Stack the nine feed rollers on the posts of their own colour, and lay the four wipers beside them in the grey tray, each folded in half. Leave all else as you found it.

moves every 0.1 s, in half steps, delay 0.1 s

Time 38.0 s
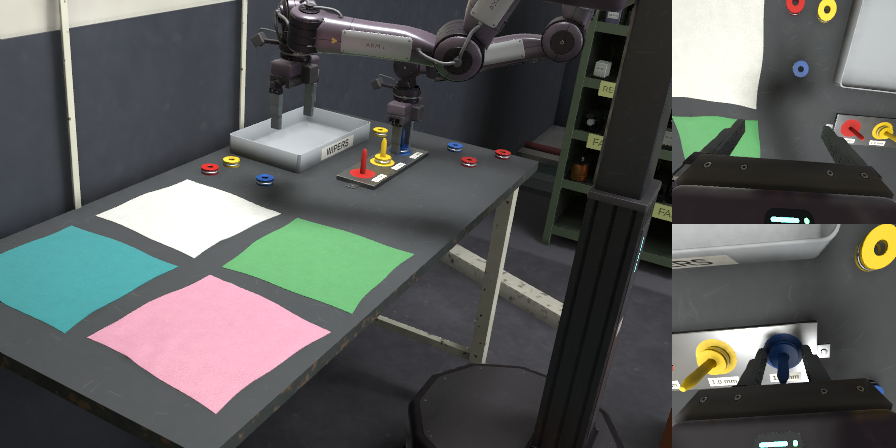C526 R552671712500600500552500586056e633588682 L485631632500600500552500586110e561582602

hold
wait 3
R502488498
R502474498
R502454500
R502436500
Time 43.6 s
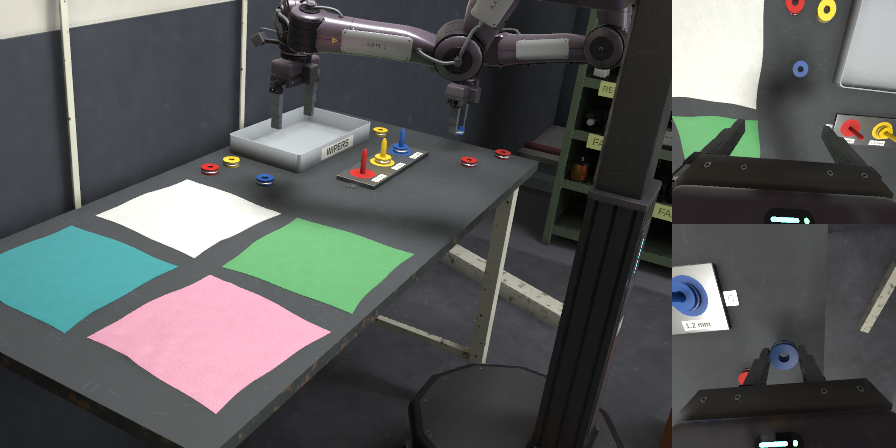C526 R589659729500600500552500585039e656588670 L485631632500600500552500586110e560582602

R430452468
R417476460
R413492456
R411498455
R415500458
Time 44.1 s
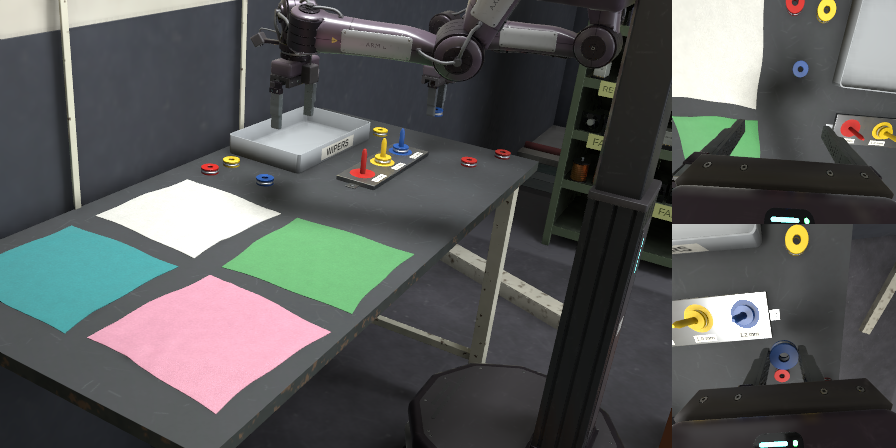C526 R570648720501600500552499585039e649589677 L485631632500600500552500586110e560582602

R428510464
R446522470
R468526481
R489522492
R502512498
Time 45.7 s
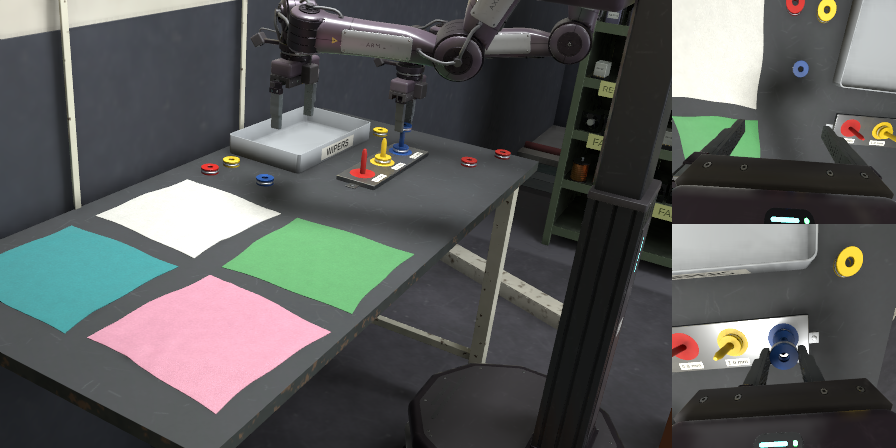C526 R552657712500600500552500585039e637589681 L485631632500600500552500586110e561582602

R502508500
R502510500
R502510500
R502510500
R502508500
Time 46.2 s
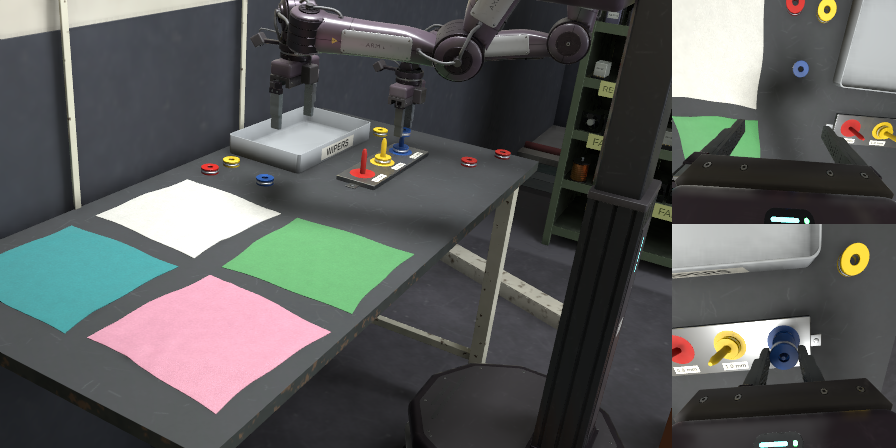C526 R552660712500600500552500585039e636589681 L485631632500600500552500586110e561582602

R502508500
R504510501
R504510501
R502510500
R502510500
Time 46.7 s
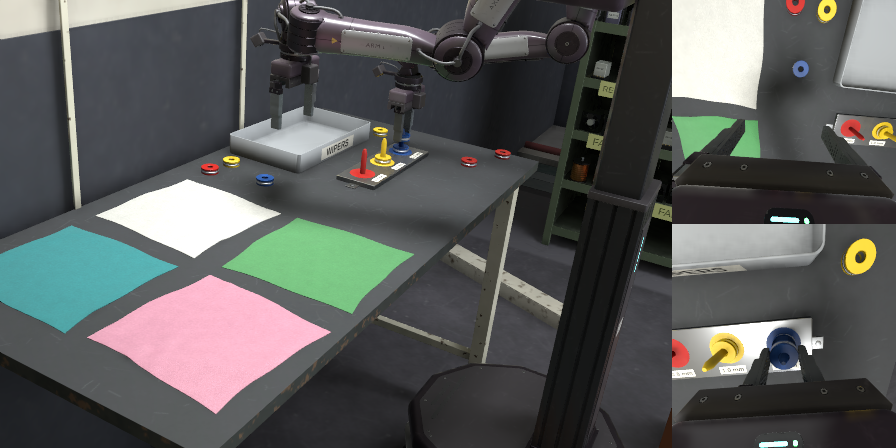C526 R552663712500600500552500585039e636589681 L485631632500600500552500586110e561582602

R504508501
R504508501
R502510500
R502510500
R504510501
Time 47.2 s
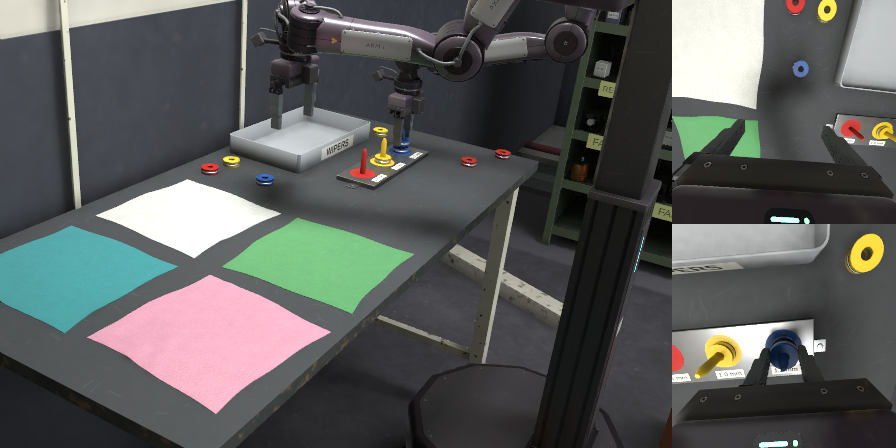C526 R552666712500600500552500585039e635588681 L485631632500600500552500586110e561582602

R504506501
hold
R504502501498500500500
hold
hold
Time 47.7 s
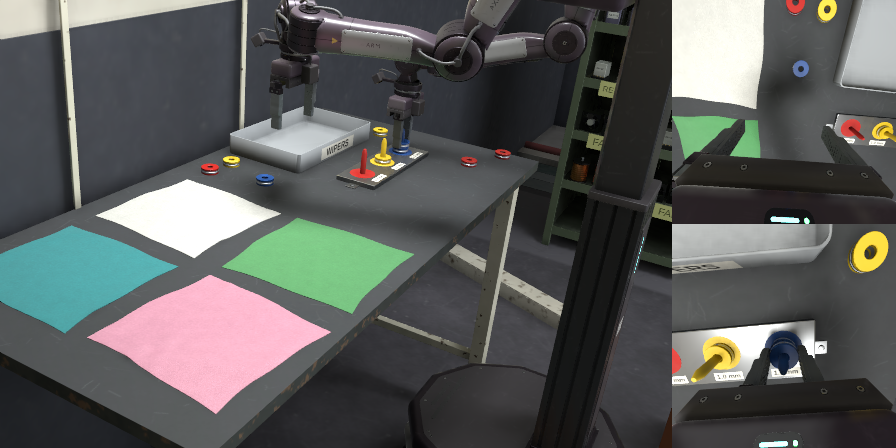C526 R552667712500600500552500585039e634588681 L485631632500600500552500586110e561582602

R502498500500500500500
hold
hold
hold
hold
R502498500500500500518
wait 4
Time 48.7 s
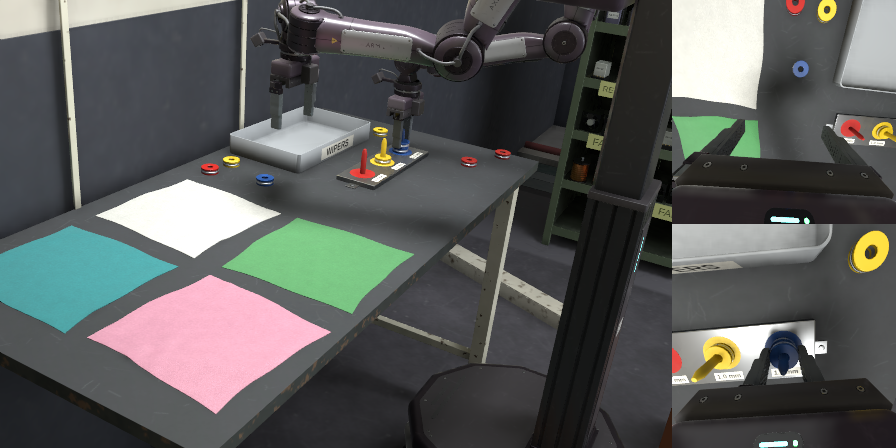C526 R552667712500600499553501585045e634588681 L485631632500600500552500586110e561582602

hold
hold
hold
R504490499
R504478499
R504454499
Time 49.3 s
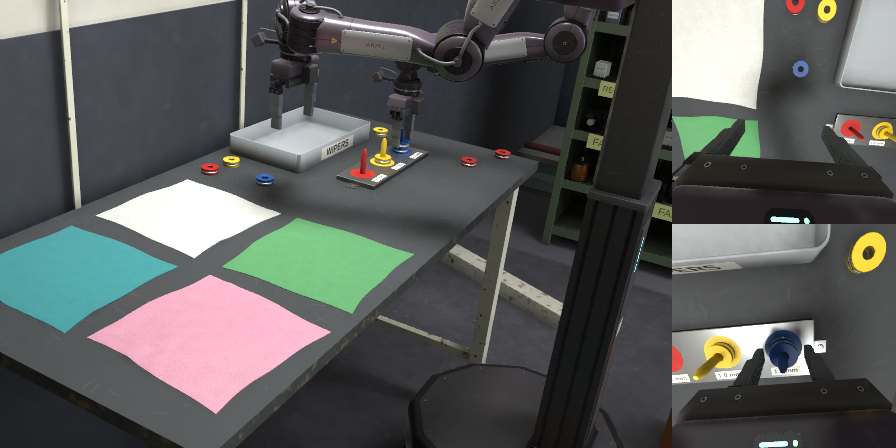C526 R552666712500600499552501585057e634588681 L485631632500600500552500586110e561582602

R501434504
R494430527
R489442553500498500500
R481466578
R477488596
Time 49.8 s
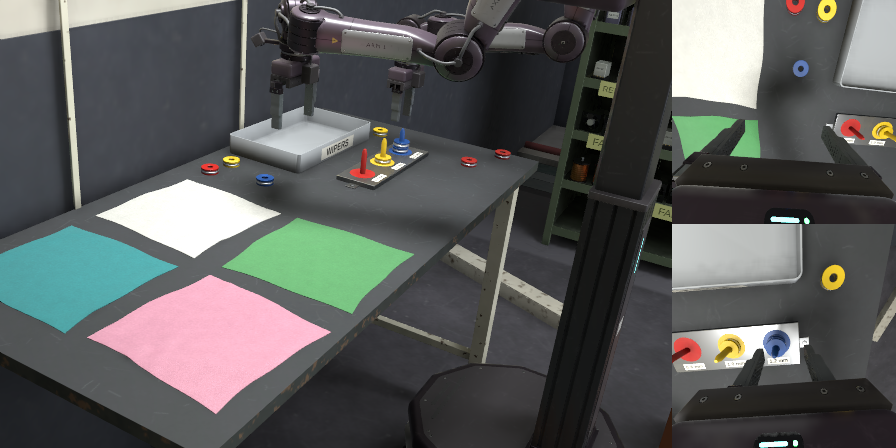C526 R550651720500600500552501586057e634588683 L485631632500600500552500586110e561582602

R476500602
R478506600
R479526590502500500500
R484546574
R491562547
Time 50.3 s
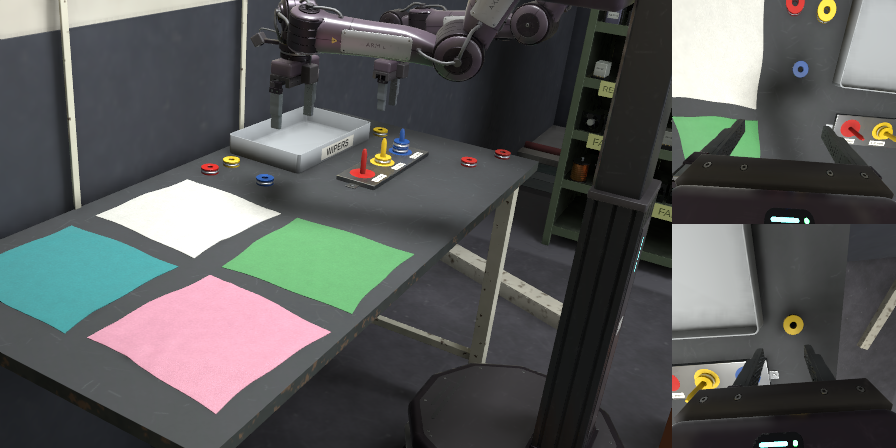C526 R543655746500600499552500586057e619583695 L485631632500600500552500586110e561582602

R497568524
R499554506
R502532500
R504512499
hold
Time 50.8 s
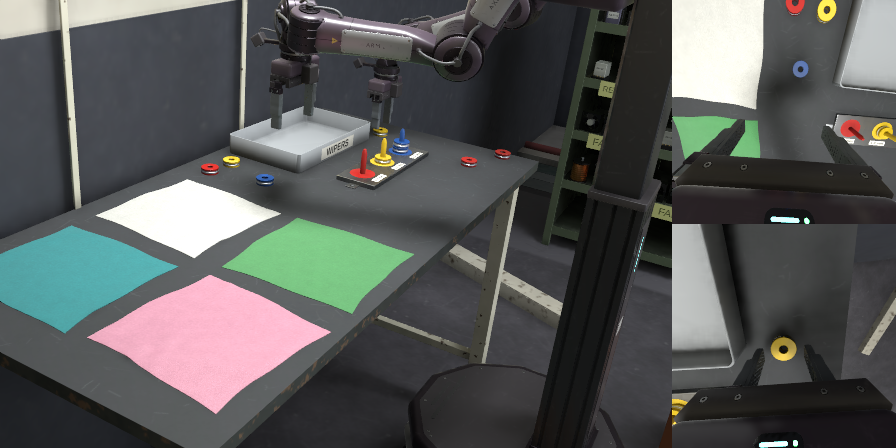C526 R542668751500600500552500586057e610576704 L485631632500600500552500586110e561582602

hold
hold
hold
R505498497
hold
hold
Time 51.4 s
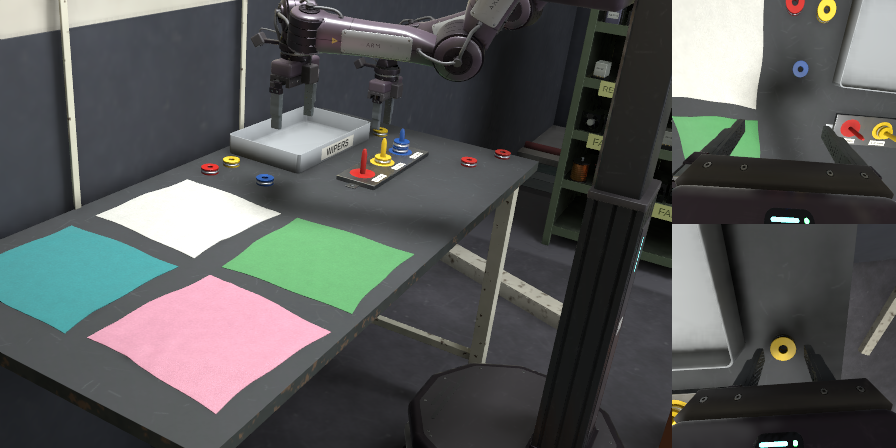C526 R542669751500600500552500586057e611576704 L485631632500600500552500586110e561582602

hold
R502500498
R500506498
R500516498
R502522498500502500500
R502516498
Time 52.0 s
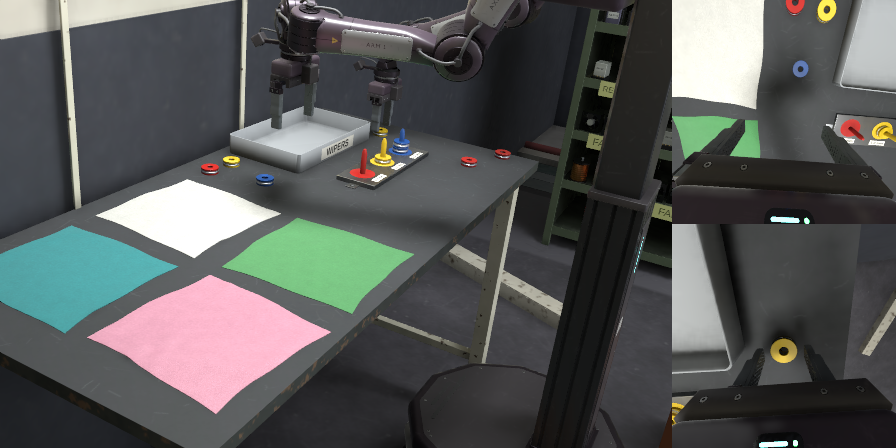C526 R542671751500600500552500586057e609575704 L485631632500600500552500586110e561582602

R502508498
hold
R505498497
hold
R505496497500500500474
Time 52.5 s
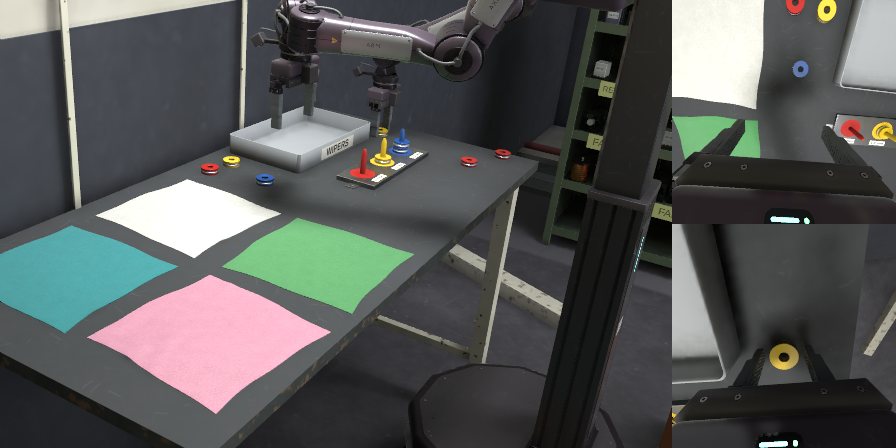C526 R542674751500600500552500585057e607573706 L485631632500600500552500586110e561582602

hold
hold
hold
hold
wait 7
R505486497
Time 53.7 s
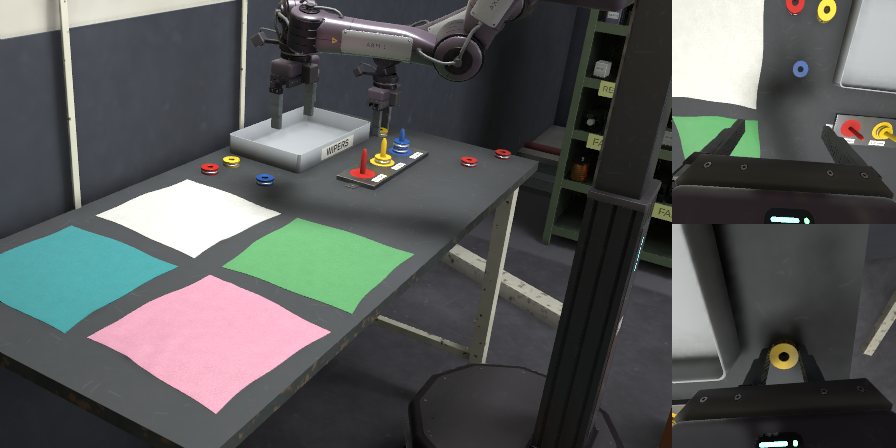C526 R542674751500600500552500585040e607573706 L485631632500600500552500586110e561582602

R505472497
R502452498
R503432496
R502416486
R502412474
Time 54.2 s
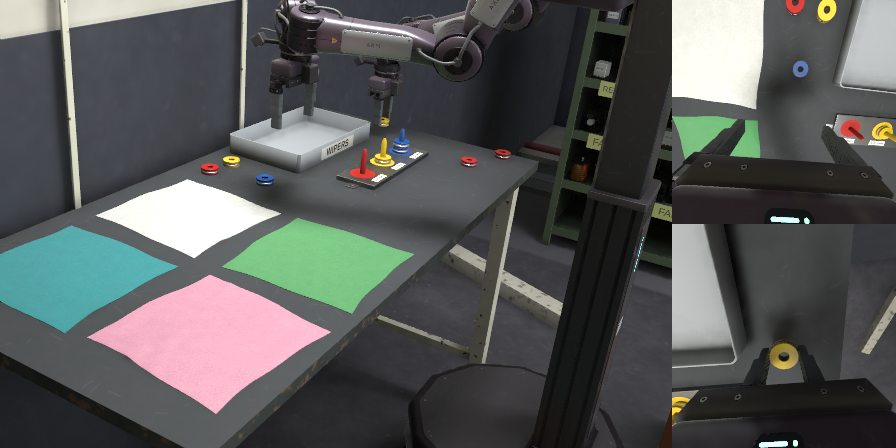C526 R542664751500600500552500585040e613578702 L485631632500600500552500586110e561582602

R499428449
R496448425
R496472411
R497490405
R497498403
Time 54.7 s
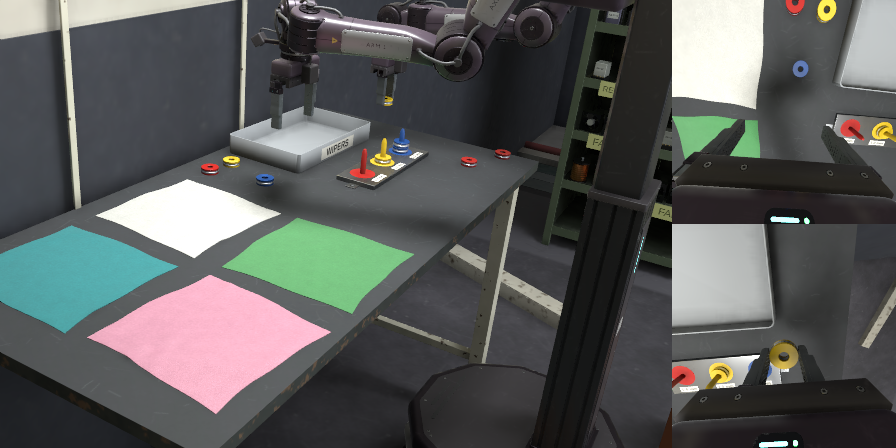C526 R541648735500600500553500585040e621584692 L485631632500600500552500586110e561582602

R497498405
R497498405
R497500403500500500500
R497498403
R499500407
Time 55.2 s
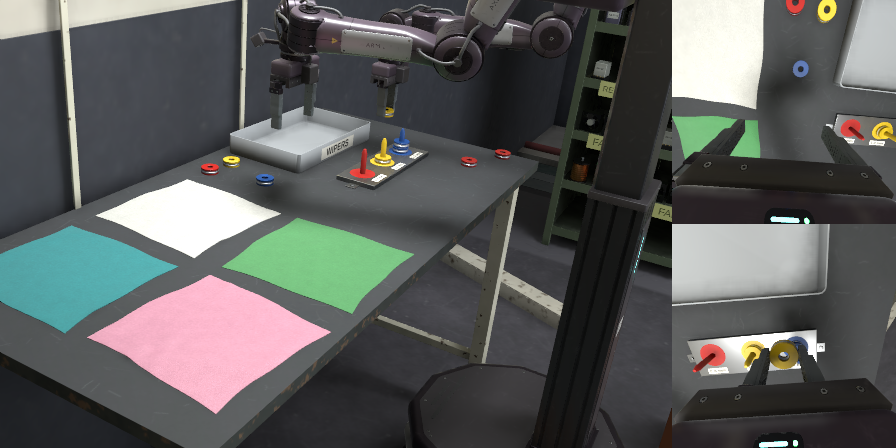C526 R540648709500600500552500585040e627587684 L485631632500600500552500586110e561582602

R499512421
R498524441
R501528466
R502522488
R504512499
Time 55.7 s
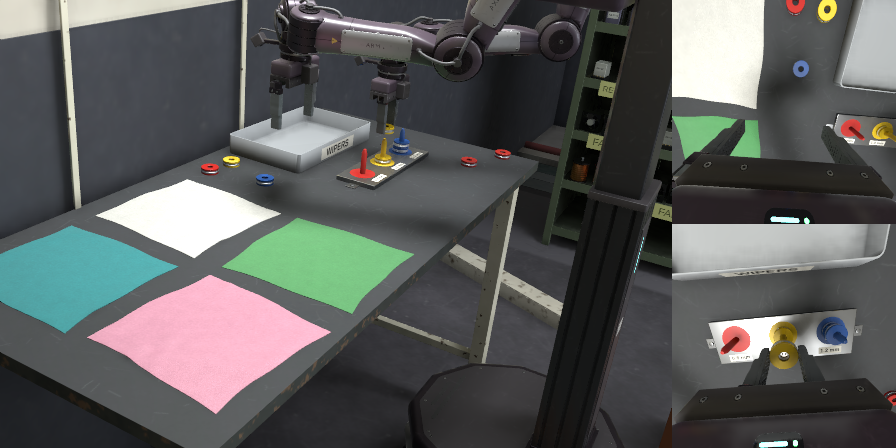C526 R539652690500600500552499585040e629587680 L485631632500600500552500586110e561582602

hold
hold
hold
hold
R502498502
R501500504
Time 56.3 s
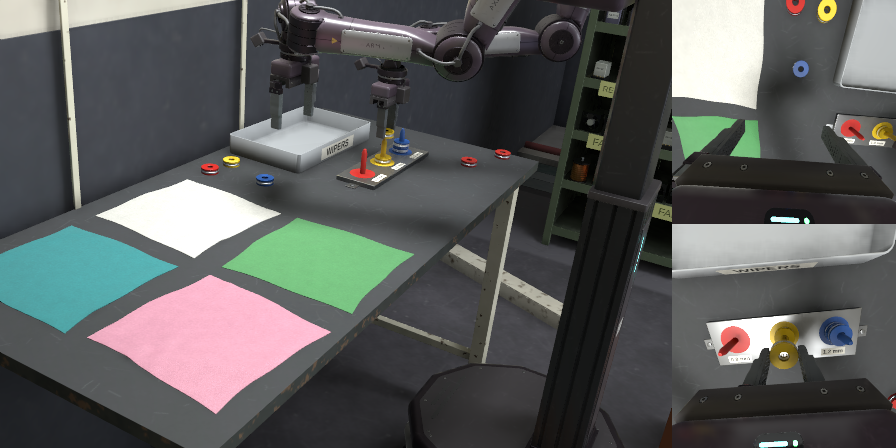C526 R539654690500600500552500585040e629587679 L485631632500600500552500586110e561582602

hold
hold
R502498500
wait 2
R502500500
R500504500
R500508500
R502508500
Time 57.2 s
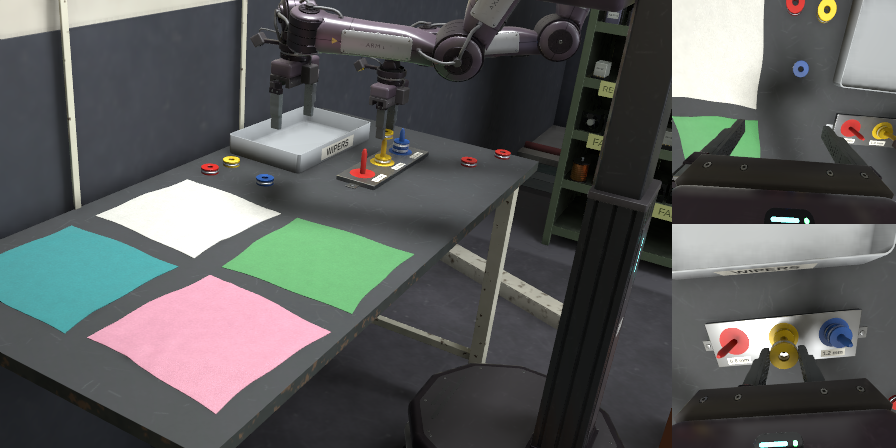C526 R539655690500600500552500585040e628587679 L485631632500600500552500586110e561582602

R502508498
R504508499
R504508501
R502510500
R502510500
